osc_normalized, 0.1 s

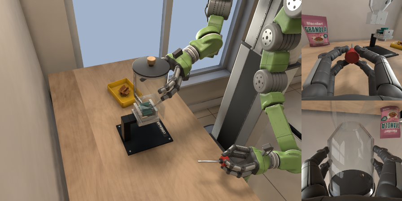R 573 130 1092, 91 17 -37, -17 98 3, 103, tips 18 -61 148, 18 58 147, -18 58 147, -18 -60 147. L 389 363 869, 93 -36 0, -36 -93 0, 10, tips 20 13 145, 18 -13 146, -18 -10 145, -18 12 145. Base. Camera 848 670 1559, -34 -67 -66, -91 41 5

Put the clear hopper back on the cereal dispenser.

[-0.028, -0.107, -0.009, -0.001, 0.000, 0.010, -0.40, 0.000, 0.000, 0.000, 0.000, 0.000, 0.000, 0.000, 0.000, 0.000, 0.000, 0.000, 0.000, 0.000, 0.000, 0.000, 0.000, 0.000, 0.000, 1.00, 0.000, 0.000, 0.000, 0.000, 0.000, 0.000, 0.000, 0.000, 0.000, 0.000, 0.000, 0.000, 0.000, 0.000, 0.000]
